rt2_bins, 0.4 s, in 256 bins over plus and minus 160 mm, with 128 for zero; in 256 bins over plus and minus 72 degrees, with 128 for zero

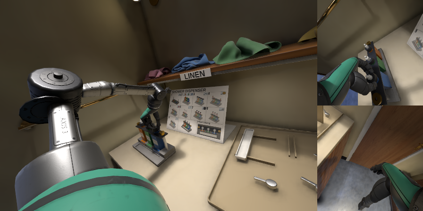R 449 -217 93, 0 0 -100, 100 1 0, 96, tips 15 -12 123, 21 106 124, 4 106 125, -13 107 122, -28 104 102. L 325 664 160, 1 -1 -100, 47 -88 1, 27, tips 17 -26 124, 23 -67 125, 6 -68 125, -10 -42 56, -22 -42 51. Base. Head 67 9. Camera 177 86 439, 32 91 -27, 88 -39 -27

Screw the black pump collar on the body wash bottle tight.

0 128 128 128 128 128 128 0 128 128 128 128 128 128 128 128 128 128 128 128 128 128 128 129 128 128 129 127 45 223 128 128 128 128 128 128 128 128 128 128 128 128 128 128 128 128 128 128 128 128
